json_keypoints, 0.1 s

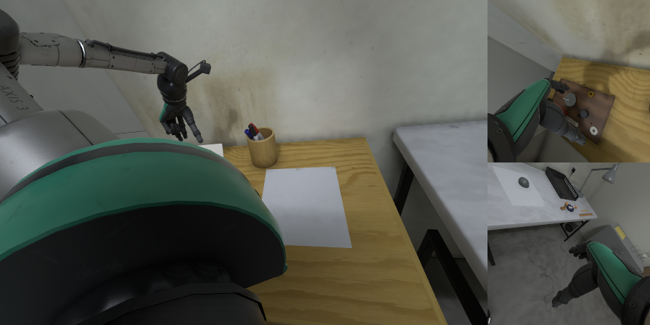R 409 -330 265, 0 0 -100, 100 0 0, 96, tips 15 -12 123, 21 106 124, 4 106 125, -13 107 122, -28 104 102. L 153 720 149, 5 -20 -98, 35 -91 20, 96, tips 15 12 123, 24 -105 124, 6 -106 125, -10 -40 66, -22 -39 60. Base. Head 67 32. Camera 130 83 462, 20 78 -59, 90 -39 -20
{"right": {"points": [409.3, -330.5, 385.0, 351.3, -330.5, 265.0, 467.3, -330.4, 265.0], "thumb": [14.9, -12.0, 123.1], "index": [21.1, 105.6, 124.2], "middle": [3.9, 106.3, 125.3], "ring": [-12.6, 106.7, 121.6], "little": [-28.2, 104.3, 102.2]}, "left": {"points": [147.1, 744.0, 266.2, 173.1, 667.2, 160.4, 132.0, 773.1, 137.0], "thumb": [15.2, 12.3, 123.0], "index": [23.9, -105.4, 124.3], "middle": [6.0, -106.2, 125.3], "ring": [-10.2, -40.1, 66.0], "little": [-21.5, -39.1, 59.8]}, "base": [0.0, 0.0, 0.000], "head": [1.175, 0.559]}

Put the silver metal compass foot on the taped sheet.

{"right": {"points": [409.3, -330.7, 384.9, 351.3, -330.8, 265.0, 467.3, -330.7, 264.9]}, "left": {"points": [113.0, 760.5, 245.9, 146.7, 697.9, 133.2, 86.6, 796.3, 120.3], "thumb": [15.1, 12.0, 123.1], "index": [23.1, -105.7, 124.2], "ring": [-10.4, -40.6, 66.2], "little": [-20.8, -38.3, 60.4]}, "base": [0.1, 0.0, 0.000]}
